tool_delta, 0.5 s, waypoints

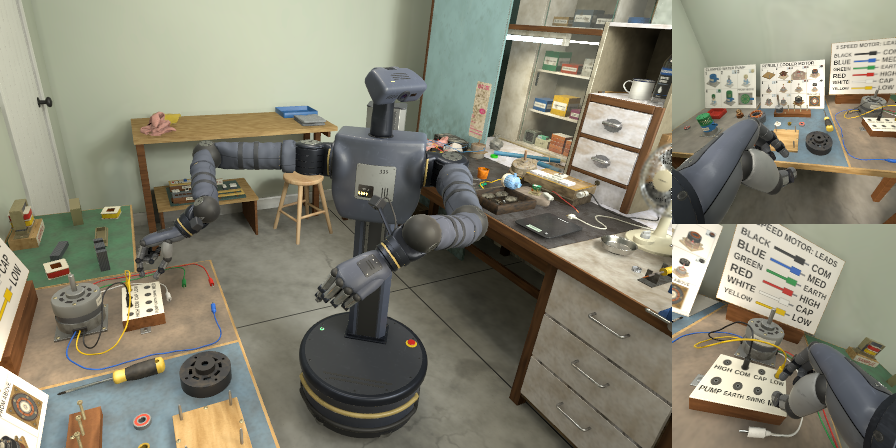R -463 641 988, -21 92 -33, -94 -29 -19, 8, tips 15 30 124, 15 64 126, 6 43 72, -10 41 65, -22 39 59. L 1 505 722, -52 82 25, 64 18 75, 8, tips 15 -30 125, 15 -62 125, 6 -44 74, -10 -40 66, -21 -39 60. Base. Camera 722, 2 43 90, 100 -4 0

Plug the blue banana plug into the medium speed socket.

R553408490513437482499t500500500i500500500m500500502r500499501l501500501 L500500500t500500499i500499500m500501500r500500500l500500500 B500500500
